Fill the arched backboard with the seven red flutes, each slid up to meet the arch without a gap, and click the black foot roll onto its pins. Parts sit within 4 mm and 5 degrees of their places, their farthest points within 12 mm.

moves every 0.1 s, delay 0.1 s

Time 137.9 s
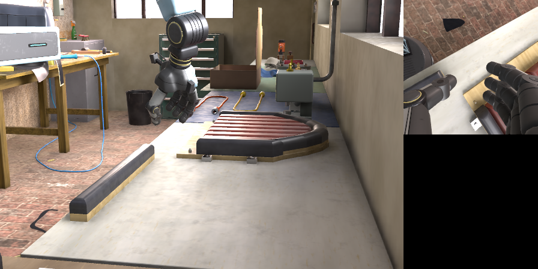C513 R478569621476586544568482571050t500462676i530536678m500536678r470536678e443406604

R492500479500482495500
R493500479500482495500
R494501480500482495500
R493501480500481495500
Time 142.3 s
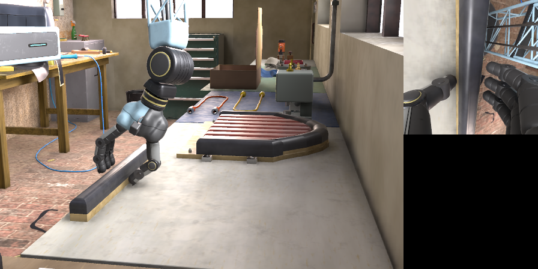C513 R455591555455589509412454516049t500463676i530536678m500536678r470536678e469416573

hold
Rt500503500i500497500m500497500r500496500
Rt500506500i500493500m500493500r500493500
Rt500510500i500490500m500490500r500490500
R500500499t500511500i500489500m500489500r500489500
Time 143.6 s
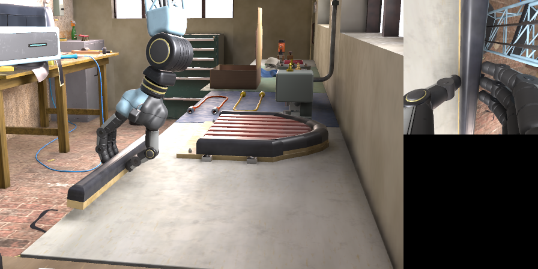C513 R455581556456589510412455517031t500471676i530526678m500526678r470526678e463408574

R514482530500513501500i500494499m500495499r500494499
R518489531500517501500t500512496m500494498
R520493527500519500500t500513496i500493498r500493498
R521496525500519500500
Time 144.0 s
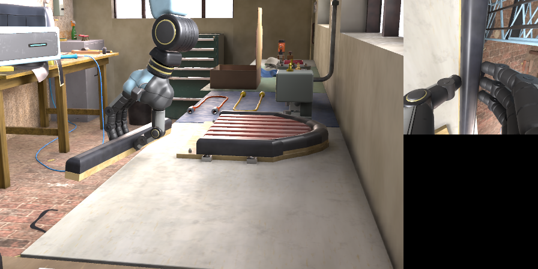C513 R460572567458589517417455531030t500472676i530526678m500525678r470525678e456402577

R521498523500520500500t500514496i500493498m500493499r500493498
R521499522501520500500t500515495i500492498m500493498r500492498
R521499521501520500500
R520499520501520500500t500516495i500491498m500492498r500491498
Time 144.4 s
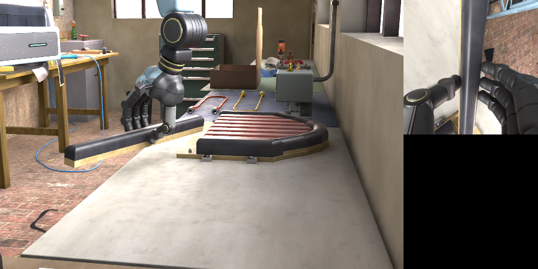C513 R469571577464589527428455553029t500473676i530525678m500525678r470525678e456402578

R520499520500520499500t500517494m500492498
R521499519500520499500
R521499519501520499500t500519493i500490497m500491497r500490497
R520499519501520500500
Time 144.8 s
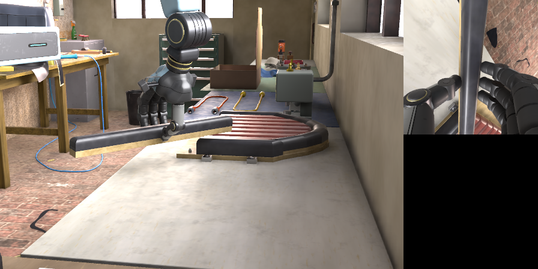C513 R478571585473589536446455571028t500473675i530525678m500524678r470524678e456402578

R520499519500520500500t500520492m500490497
R519499520500520500500
R518500520500520499500t500522492i500489496m500489497r500489496
R517500520500520499500
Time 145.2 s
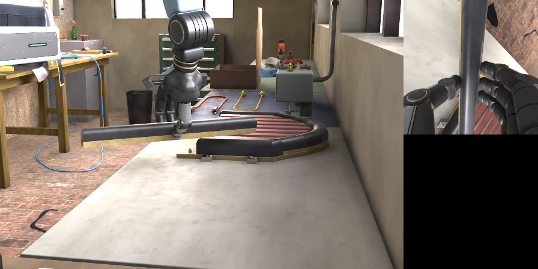C513 R486571594484589542468455584028t500473675i530524678m500524678r470524678e455402579

R516499520500520499500
R514499521500520499500t500523491i500488496m500489497r500488496
R512499521501520500500
R510499521501520500500t500525490i500487496m500488496r500487496
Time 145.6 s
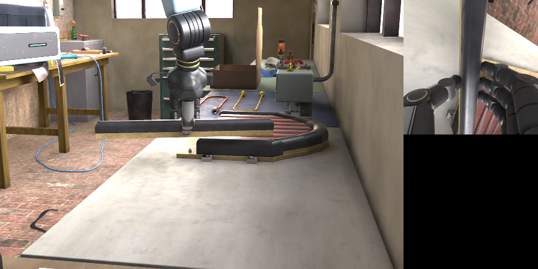C513 R493571602497589545493455589027t500473675i530524678m500524678r470524678e454401581

R509499521500520499500
R508499522500520499500t500526489m500487496
R506499523500520500500t500527489i500486495r500486495
R505499523500519500500
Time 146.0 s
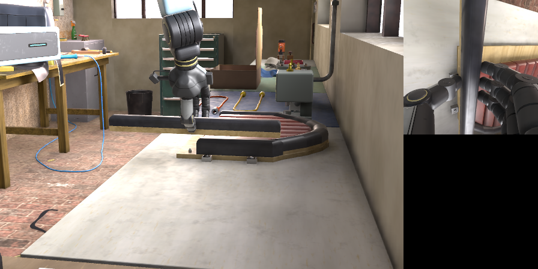C513 R498571612510589544519455587027t500474675i530524678m500524678r470524678e451400584

R503499524500519499500t500528488i500485495m500486495r500485495
R502499524500520499500
R501499524500520500500t500529487i500484495m500485495r500484495
R500499524500520500500
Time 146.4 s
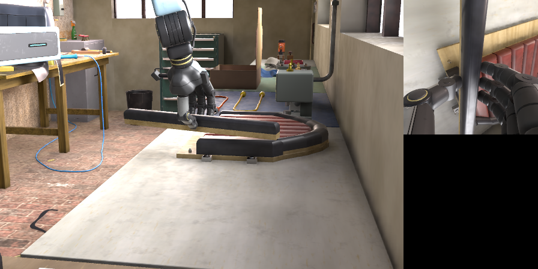C513 R500571621521589540542455579026t500474675i530524678m500524677r470524678e447400590

R498499524500520499500
R496499525499520499500
R496499526499519500500
R496499525500519500500
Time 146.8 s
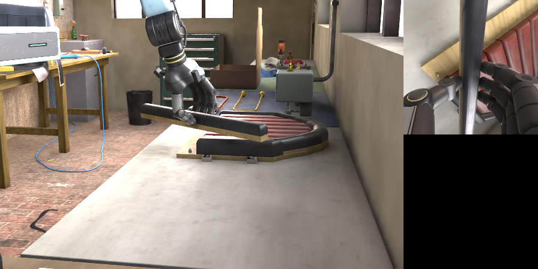C513 R500571631531589532563455563026t500474675i530524678m500524677r470523678e438400602

R496499524500520499500
R495499526500520499500
R495499527499520499500
R497500526500520500500
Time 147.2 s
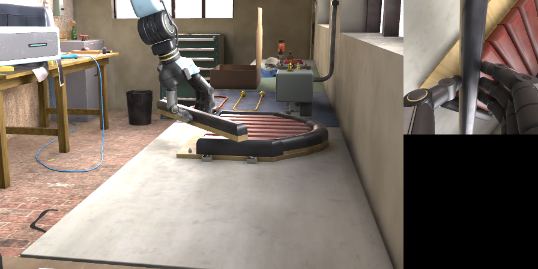C513 R498571641538590522578456543026t500474675i530524678m500524677r470523678e427402616

R497500527500519500500
R498500527500519500500
R499500528499520499500
R500500530499520499500
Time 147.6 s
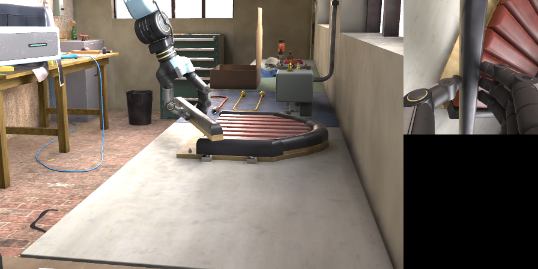C513 R497571652542590510588457520026t500474675i530524678m500524677r470523678e415407628

R501501532500519499500
R504502532500517499500
R508506531500514500500e490527521
R512510531500512500500e500529518
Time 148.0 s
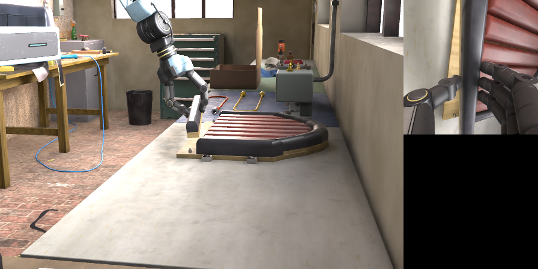C513 R498572664544590498590456496026t500474675i530524678m500524677r470523678e404416639

R514516524500508499500e506529514
R511519513500504499500e507525511
R506516503e506517506
R503507499e503507502
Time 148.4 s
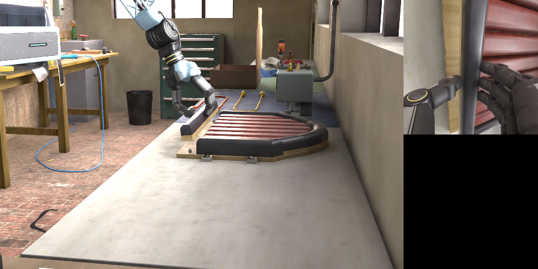C513 R502578674543590492589456485026t500474675i530524678m500524677r470523678e405428645

R500501499e501501500
Re500499500
hold
R500501499500500502500
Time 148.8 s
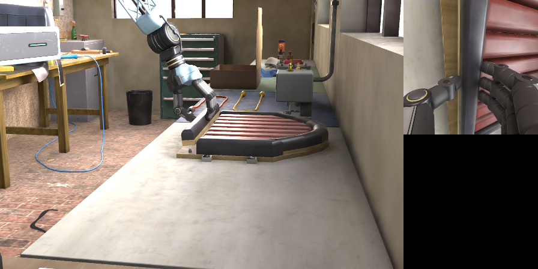C513 R503580674543590492588456484028t500473675i530525678m500524678r470524678e406429646

R501503500501500506500
R503503500501499507500
R503503500501499507500
R501504501501500505500
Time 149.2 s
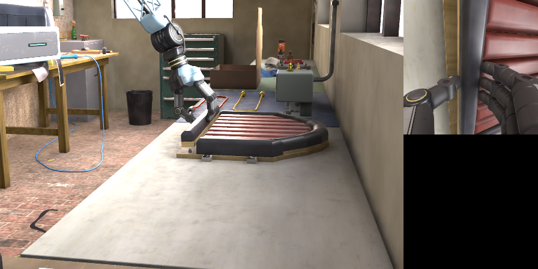C513 R504582674538592493591461484029t500472675i530525678m500525678r470525678e413428643

R500505500
R500506500
R500505500
R500503499
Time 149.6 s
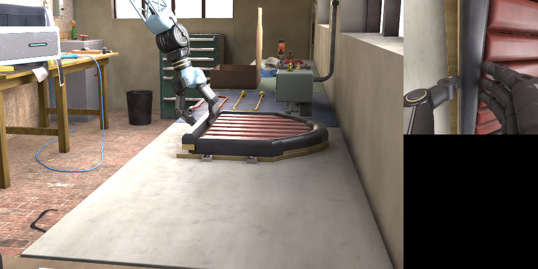C513 R504584674534594494593466484030t500472675i530526678m500525678r470525679e417429641

R500501499
hold
hold
hold
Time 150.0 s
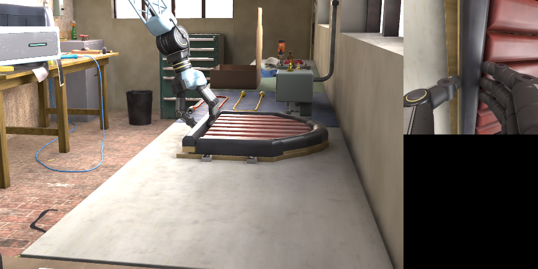C513 R504585674534594494593466484030t500472676i530526678m500525678r470525679e418430641

R500500500t500517495i500491497m500491498r500491497
Rt500501500i500499500m500499500r500499500
Rt500499500i500501500m500501500r500501500
hold
Rt500500499i500501500m500501500r500501500
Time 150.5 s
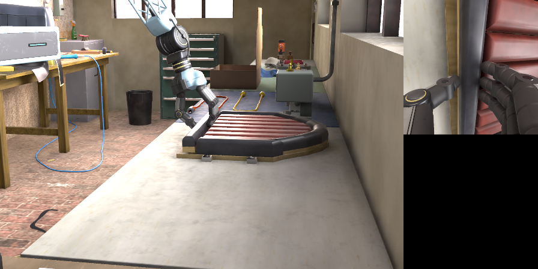C513 R504585674534594494593466484034t500469676i530526679m500526679r470527679e418430641

Ri500502500m500502500r500501500
Rt500496500i500506500m500506500r500505500
Rt500491500i500512500m500511500r500509500
Rt500492500i500513500m500512500r500508499
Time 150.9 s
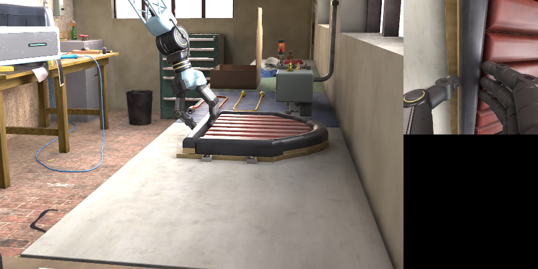C513 R504585674534594494593466484038t500467676i530529678m500529678r470530679e418430641

Rt500496500i500506500m500511500
R500500499i500500499m500508500
Ri500498500m500501500
R498498500500500498500i500498500m500497500
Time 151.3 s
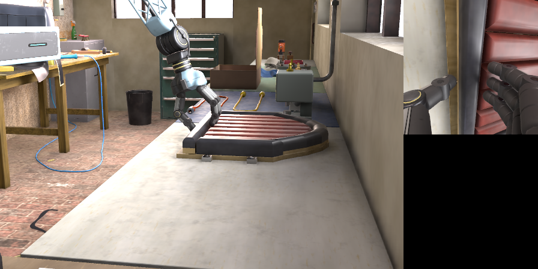C513 R504585674534594494593466484055t500462676i530537678m500540678r470536678e418430641

R494496501499500495500m500496500
R489494502499499494500m500497500
R483494503499499495500m500498500
R483496502499500497500
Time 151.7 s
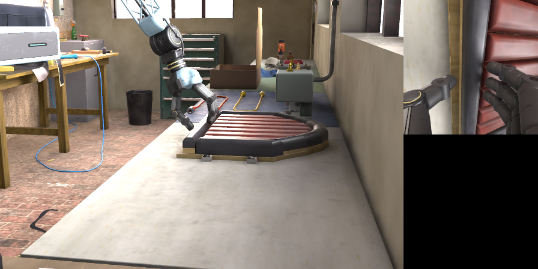C513 R501583675539592493590460485052t500462676i530536678m500537678r470536678e411430644

R484499503
R489503503500500499500
R495506501
R499509499
